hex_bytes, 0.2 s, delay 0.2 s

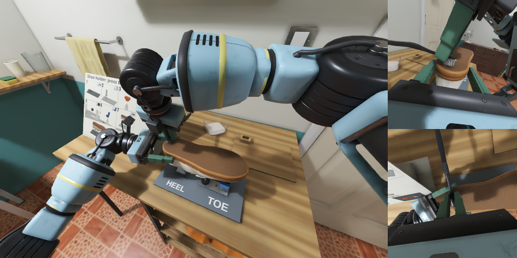R -72 285 317, 8 96 28, 92 3 -38, 12. L -66 325 295, 99 1 -14, -14 2 -99, 76. Base. Camera 466, 0 64 77, 100 0 0

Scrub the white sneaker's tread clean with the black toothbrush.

7FC7FF808800800800FFF800800800800800800665800800800
